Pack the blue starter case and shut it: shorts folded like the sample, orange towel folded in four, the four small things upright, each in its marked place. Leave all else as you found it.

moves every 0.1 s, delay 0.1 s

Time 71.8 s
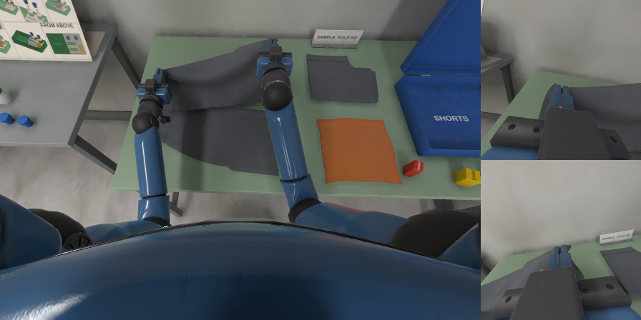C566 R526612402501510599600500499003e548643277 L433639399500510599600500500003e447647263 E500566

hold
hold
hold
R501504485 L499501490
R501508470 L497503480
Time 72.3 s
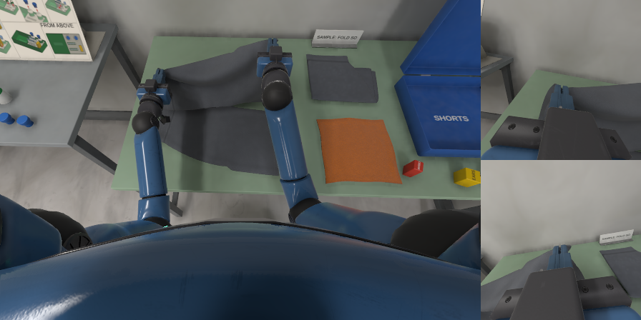C566 R527613399501510599600500499003e549644274 L433640397500510599600500500003e447647261 E500566

R502508464 L497502476
R502507465 L497502476
R501509467 L497503478
R501511468 L497504479
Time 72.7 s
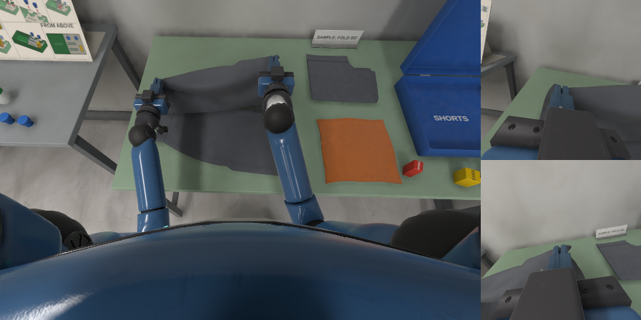C566 R527617384501510599600500499003e553647260 L431641387501510599600500499003e449648252 E500566

R501515468499500500500 L498508480499500500500
R500519468497500500500 L499511481497500500500
R500521468497500500500 L499512481497500500500
R500522469497500500500 L499513481497500500500
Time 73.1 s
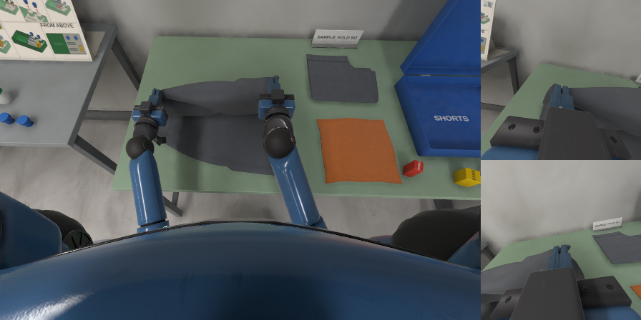C566 R528625370501514599600500499003e559648246 L431645378501513599600500499003e451648243 E500566

R499522469497500500500 L499513482497500500500
R499522470497500500500 L499513483497500500500
R500524474496500500500 L499513485496500500500
R500526478495500500500 L499513487495500500500
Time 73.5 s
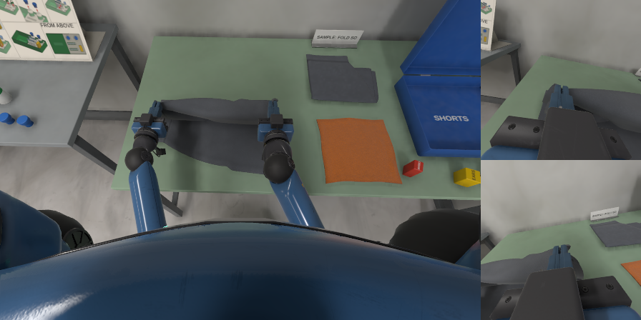C566 R527635357500519598600500499003e567646234 L430651371501519598600500499003e453647237 E500566

R500527479494500500500 L499513488494500500500
R500526480494500500500 L500513489494500500500
R500526480494500500500 L500513489494500501500
R499526480494500500500 L500512489494500500500
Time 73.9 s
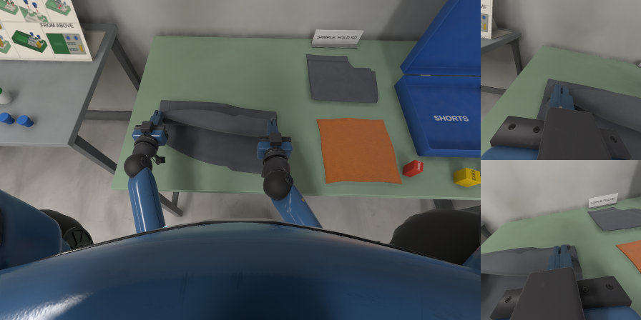C566 R527647348500528596600500500003e573644227 L430657365501527596600500499003e455647233 E500566

R500525484494500500500 L499512490493500500500
R500525489494500500500 L499512493493499500500
R500525491494500500500 L500512495494499500500
R500525491494500500500 L500511495494500500500
